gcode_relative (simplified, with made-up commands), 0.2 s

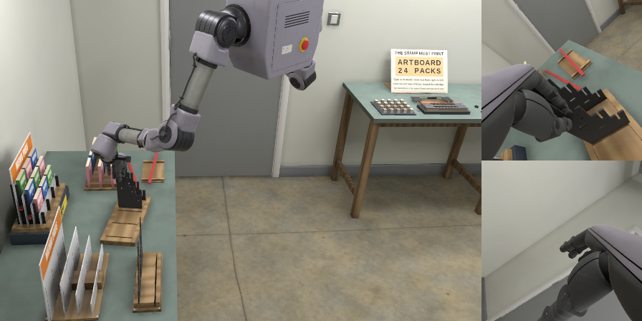R 537 -354 623, 55 -21 -80, 83 24 51, 96, tips 15 -12 123, 26 105 124, 5 106 125, -16 106 122, -40 102 103. L 406 351 179, 3 -4 -100, -64 76 -5, 0, tips 15 -39 124, 21 -53 125, 5 -53 125, -11 -48 122, -28 -49 109. Base. Camera -964 1237 1189, 57 -66 -50, -73 -68 6

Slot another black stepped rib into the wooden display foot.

T2 G91 G1 X2.5 Y-0.3 Z-3.2 A-0.1 B0.0 C0.8 S0.0
